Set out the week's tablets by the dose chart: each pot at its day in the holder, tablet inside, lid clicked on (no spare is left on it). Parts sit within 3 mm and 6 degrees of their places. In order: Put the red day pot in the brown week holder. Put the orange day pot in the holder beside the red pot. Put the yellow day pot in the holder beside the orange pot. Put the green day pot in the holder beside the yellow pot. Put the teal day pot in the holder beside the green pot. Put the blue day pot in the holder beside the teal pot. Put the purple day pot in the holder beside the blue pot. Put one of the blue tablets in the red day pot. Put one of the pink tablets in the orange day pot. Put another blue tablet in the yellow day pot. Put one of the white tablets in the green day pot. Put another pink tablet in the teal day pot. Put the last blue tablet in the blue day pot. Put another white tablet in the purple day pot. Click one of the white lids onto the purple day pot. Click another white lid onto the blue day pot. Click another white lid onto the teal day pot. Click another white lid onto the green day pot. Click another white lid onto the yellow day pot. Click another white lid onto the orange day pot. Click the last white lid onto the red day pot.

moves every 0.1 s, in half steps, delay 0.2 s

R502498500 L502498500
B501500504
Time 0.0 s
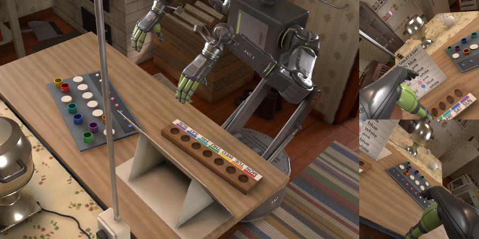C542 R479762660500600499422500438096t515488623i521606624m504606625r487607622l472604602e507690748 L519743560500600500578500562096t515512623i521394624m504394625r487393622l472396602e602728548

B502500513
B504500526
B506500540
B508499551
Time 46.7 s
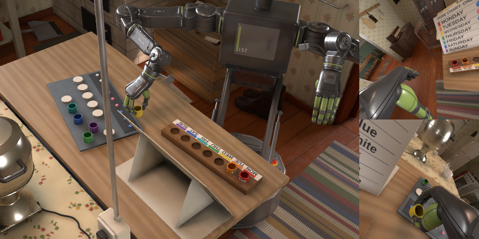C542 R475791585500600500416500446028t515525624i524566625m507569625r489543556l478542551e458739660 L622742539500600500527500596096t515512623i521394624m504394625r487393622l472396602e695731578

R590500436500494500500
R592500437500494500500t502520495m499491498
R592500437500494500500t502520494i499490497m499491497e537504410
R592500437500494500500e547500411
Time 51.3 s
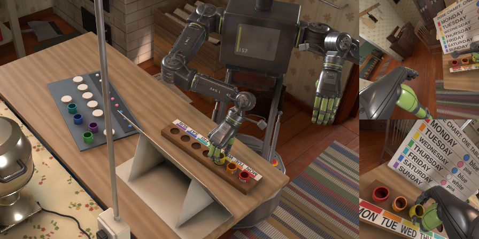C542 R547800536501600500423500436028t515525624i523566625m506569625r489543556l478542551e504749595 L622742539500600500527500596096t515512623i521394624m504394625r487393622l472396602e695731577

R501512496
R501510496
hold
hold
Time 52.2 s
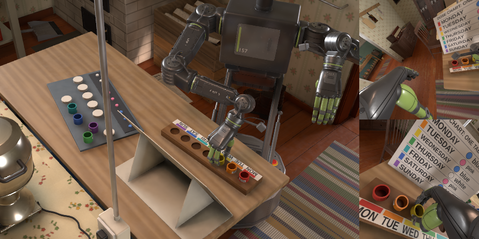C542 R547802536501600500423500436029t515524624i524567625m507570625r489543556l478542551e504750596 L622742539500600500527500596096t515512623i521394624m504394625r487393622l472396602e695731577

Rt500493500i500510500m500507500r500500503l500498504
Rt500495500i500507500m500504500r500499504l500499503
Rr500498507l501498506
R500500498i500501500r500499504l500500503
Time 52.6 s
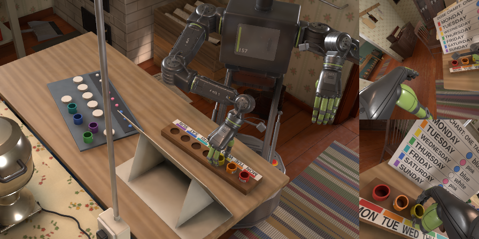C542 R547802536501600500423500436043t515518624i523575625m507576625r490542558l478541553e504750596 L622742539500600500527500596096t515512623i521394624m504394625r487393622l472396602e695731577

R500492498r500501503l500500503
R500482498r500500502l500500502
R498472500
R492466506r500500502
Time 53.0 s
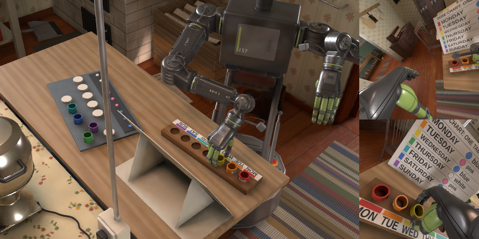C542 R547801536501600500423500436045t515517624i523577625m507577625r490542563l478540557e504749596 L622742539500600500527500596096t515512623i521394624m504394625r487393622l472396602e695731577

R474472522502502500500r500500502l501500501
R451484539502504500500e441488530
R433494553500504500500r500499501e422492546
R424498563500506500500l500499501e415498559
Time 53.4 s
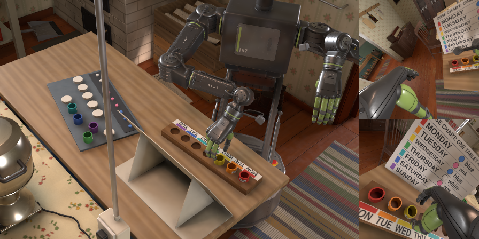C542 R543795540501600500423501436045t515517624i523577625m507577625r490541566l478540559e497746599 L622742539500600500527500596096t515512623i521394624m504394625r487393622l472396602e695731577

R421502567502506500500e417498566
R421502567502506500500e419498575
R420502564502506500500e424496580
R418502562502506500500e426492589
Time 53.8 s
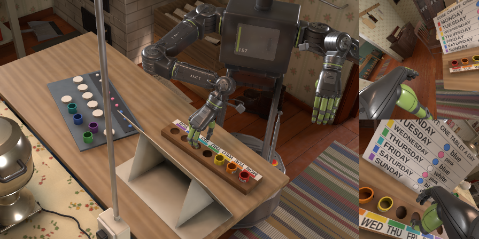C542 R526794555500600500420500440045t515517624i523577625m507577625r490540566l478539560e480746612 L621742539500600500527500596096t515512623i521394624m504394625r487393622l472396602e695731578

R414502555502504500500
R410502547502504500500
R404502538502506500500
R402500529502506500500
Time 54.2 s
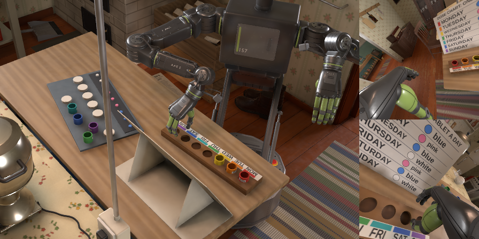C542 R507794568500600500418500443045t515517624i523577625m507577625r490540566l478539560e466744631 L622742539500600500527500596096t515512623i521394624m504394625r487393622l472396602e695731578

R399500518502506500500
R396502511500506502500e477484583
R396502503500506502500e481480576
R396500496500506500500
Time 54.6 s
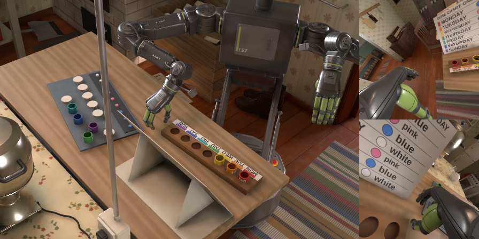C542 R485795574501600501416501447045t515517624i523577625m507577625r490540566l478539560e460742649 L622742539500600500527500596096t515512623i521394624m504394625r487393622l472396602e695731578

R397500491500506500500
R397502484
R396502480500506502500
R397500476
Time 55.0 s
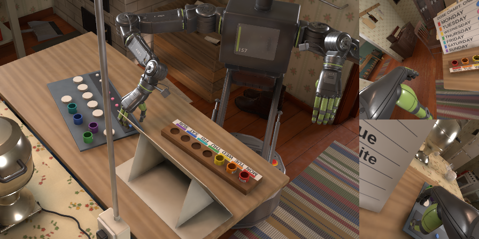C542 R461795574501600500413501450045t515517624i523577625m507577625r490540566l478539560e458740658 L622742539500600500527500596096t515512623i521394624m504394625r487393622l472396602e695731578

R400500473500506502500
R403500469500506502500
R414500472500504500500
R430500476
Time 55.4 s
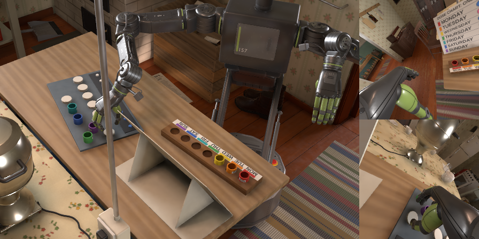C542 R438795569500600501411500454045t515517624i523577625m507577625r490540566l478539560e458741655 L622742539500600500527500596096t515512623i521394624m504394625r487393622l472396602e695731578

R451500481500502502500
R468500486e502496492
R485500492
hold
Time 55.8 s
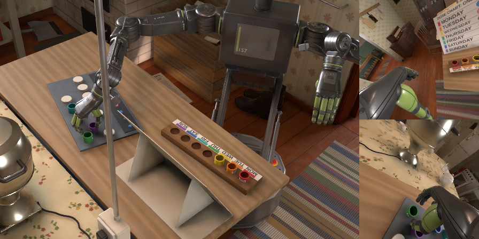C542 R424795565501600501411501455045t515517624i523577625m507577625r490540566l478539560e459741650 L622742539500600500527500596096t515512623i521394624m504394625r487393622l472396602e695731578

R503500497
hold
hold
hold
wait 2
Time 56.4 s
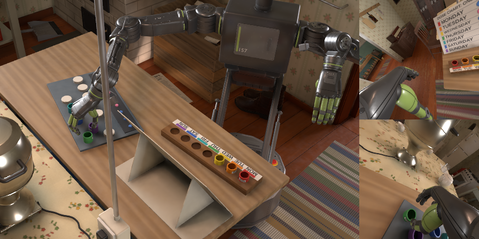C542 R423795564500600501411500455045t515517624i523577625m507577625r490540566l478539560e459741650 L622742539500600500527500596096t515512623i521394624m504394625r487393622l472396602e695731578

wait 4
R504522499
R508542500
R508544500
R504534499
R502524500
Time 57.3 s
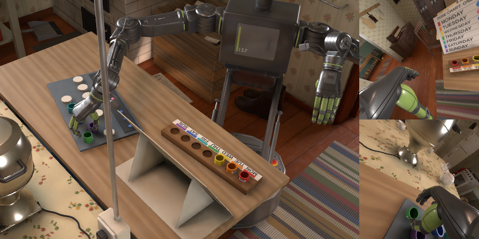C542 R424800565500600501411500455045t515517624i523577625m507577625r490540566l478539560e459743650 L622742539500600500527500596096t515512623i521394624m504394625r487393622l472396602e695731578

R502512499
hold
hold
hold
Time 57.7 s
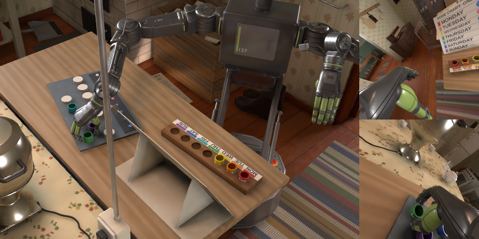C542 R424805565500600500411500455045t515517624i523577625m507577625r490540566l478539560e460744650 L622742539500600500527500596096t515512623i521394624m504394625r487393622l472396602e695731578

Rt500510500i500490500m500495500
hold
Rt500504500i500495500m500495500
Rt500503500i500497500m500495500
Rt500498500i500501500m500495500
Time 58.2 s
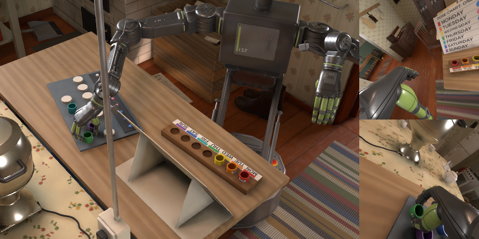C542 R424805565500600501411500455032t515524624i523569625m507572625r490540566l478539560e460744650 L622742539500600500527500596096t515512623i521394624m504394625r487393622l472396602e695731578

Rt501512497i500494498m500495498r500500499l501500498
R500502498t503527492i499487497m499490496r500500497
Rt503533488i498485495m499487494l501501497
Rt503529490i498486496r500500497
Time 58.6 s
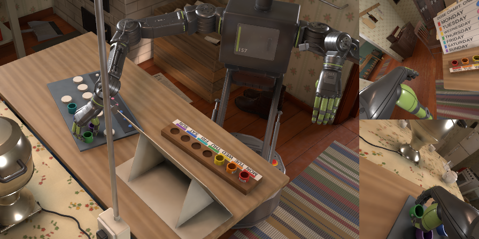C542 R424805565500600500411500455029t515525624i524567625m507570625r490540566l479539559e460744650 L622742539500600500527500596096t515512623i521394624m504394625r487393622l472396602e695731578

Rt502522493i498489497m500487496r500500497l501501497
Rt501516496i499492498m500490497r500500497
Rt501515496i499493498m500492497r500500497l500500498
Rt500513497i499494499m500493498r500501497l500500498
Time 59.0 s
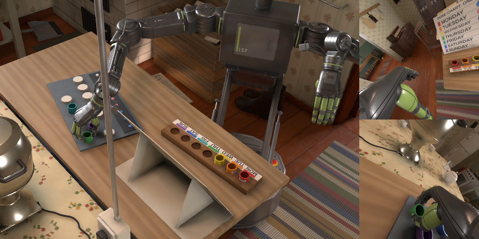C542 R424805565500600500411500455027t515527624i524566625m506570625r490540562l479540556e460744650 L622742539500600500527500596096t515512623i521394624m504394625r487393622l472396602e695731578

R502496499t500511497i499495499m500494498l500500498
R502488499t500510497r500501497l500501498
R500474498t500510498l500501498
R502462499r500501498
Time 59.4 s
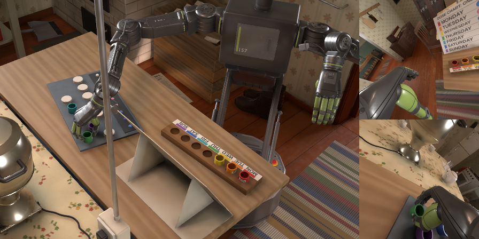C542 R424804565500600501411500455028t515526624i524566625m506570625r490541559l479540553e460743650 L622742539500600500527500596096t515512623i521394624m504394625r487393622l472396602e695731578

R516454500500498500500t501512497l500501499
R535450507500496500500t501513497r500501499
R558460515500494500500r500501499
R584476519500492500500t501513497i499494499m500493498
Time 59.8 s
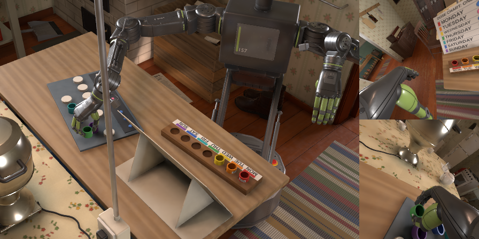C542 R427796566500600500411500454028t515526624i524566625m506570625r490542556l478541551e459741653 L622742539500600500527500596096t515512623i521394624m504394625r487393622l472396602e695731578

R599490523502492499500t501515496i499493498e495490538
R603498526502492499500t501517496i499492498m500491498e496492534
R603502524500492500500e498496526
R604502522500492498500m500491497e498498516
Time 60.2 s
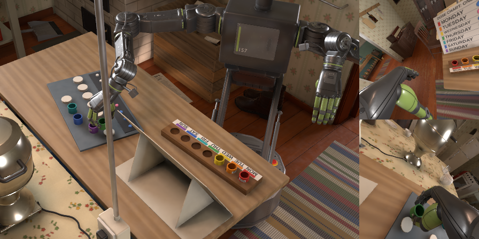C542 R445790571500600500414500449027t515526624i524566625m506570625r490543556l478542551e458739659 L622742539500600500527500596096t515512623i521394624m504394625r487393622l472396602e695731578

R605500516500492498500t501515496i499493498m500492497
R607502510502492499500t501513496i499494498
R607502500502492499500t501512497i499495499m501493498
R608504490502492499500t501511497m501494498
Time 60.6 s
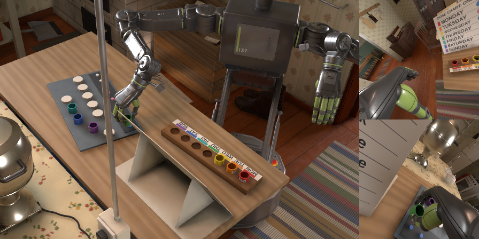C542 R467790576499600499417499444027t515526624i524566625m506570625r490543556l478542551e458739658 L622742539500600500527500596096t515512623i521394624m504394625r487393622l472396602e695731578

R606502481500492500500i499496499
R604500473500492500500t501510498m500495498e518502430
R600500463500492498500t501509498i499496499e529500419
R598500455500492498500t501511498i499495499m500494498e536508416
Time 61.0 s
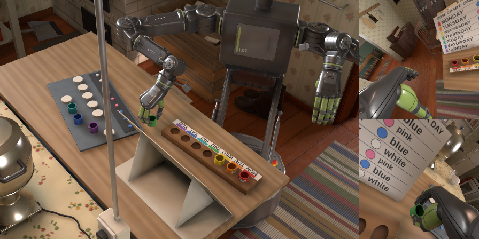C542 R490791573499600500420499440028t515525624i524566625m507570625r490543556l478542551e461741643 L622742539500600500527500596096t515512623i521394624m504394625r487393622l472396602e695731578

R595502450502492500500t501514497i498494499m500493498e539508417
R591502442500492500500t501511498i499495499m500494499e547504419
R587502440500492500500
R587500440500492500500t501509498
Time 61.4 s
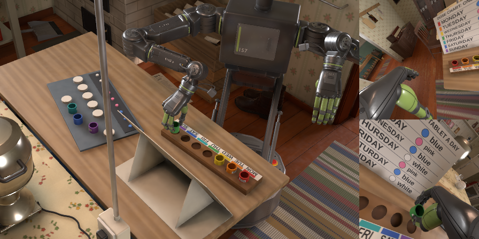C542 R511791564500600500424500435028t515526624i524566625m507570625r490543556l478542551e471742622 L622742539500600500527500596096t515512623i521394624m504394625r487393622l472396602e695731578

R583502442500492500500i499496499m500495498
R573506448500494500500t501508498
R557514461498496500500e539506467
R540524473498496500500t501507499i499497499m500496499e526504480
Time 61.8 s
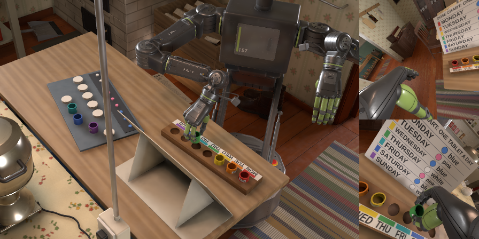C542 R530791551500600501428500431028t515525624i524566625m507570626r490543556l478542551e485744607 L622742539500600500527500596096t515512623i521394624m504394625r487393622l472396602e695731578

R523528483t501508499
R510526492t501509498i499496499
R503516497
R500508498
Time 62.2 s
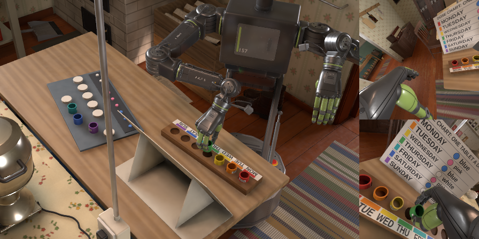C542 R537796546500600500429500429029t515525624i524566625m507570625r490543556l478542551e490746603 L622742539500600500527500596096t515512623i521394624m504394625r487393622l472396602e695731577

Rm500495498
hold
hold
hold
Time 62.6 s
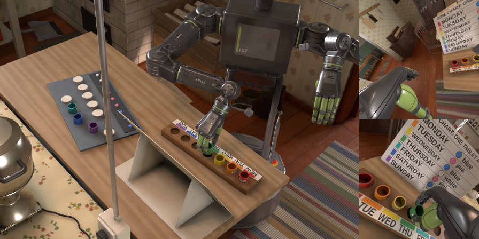C542 R537797546500600500429500429028t515525624i524566625m507570625r490543556l478542551e490747603 L622742539500600500527500596096t515512623i521394624m504394625r487393622l472396602e695731577

Rt501510498i499495499
hold
hold
R503502495
R506504493
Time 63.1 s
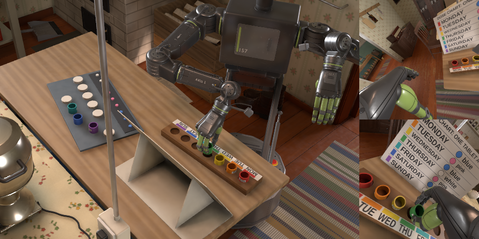C542 R537797547500600500429500429028t515525624i524566625m507570625r490543556l478542551e490747603 L622742539500600500527500596096t515512623i521394624m504394625r487393622l472396602e695731577

R505508495
R503510497
R501512496
R501512496
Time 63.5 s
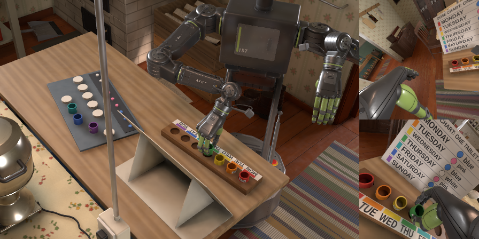C542 R538798546500600500429500429028t515525624i524566625m507570625r490543556l478542551e491747603 L622742539500600500527500596096t515512623i521394624m504394625r487393622l472396602e695731577

R502512499
R502512499
R502512499
R501510496
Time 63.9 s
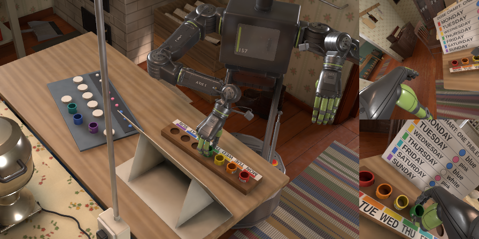C542 R538801546500600500429500429028t515525624i524566625m507570625r490543556l478542551e491749603 L622742539500600500527500596096t515512623i521394624m504394625r487393622l472396602e695731577

R501508496
hold
hold
hold
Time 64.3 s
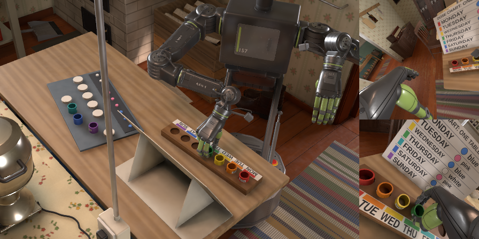C542 R538802546500600500429500429028t515525624i524566625m507570625r490543556l478542551e491749603 L622742539500600500527500596096t515512623i521394624m504394625r487393622l472396602e695731577

Rt500505499i500498499m500498499
Rt499500500i500499500m500499500
Rt500498500i500502500m500502500
Rt500496500i500504500m500504500
Rt501493500i500511500m500508500r500499502l500499501
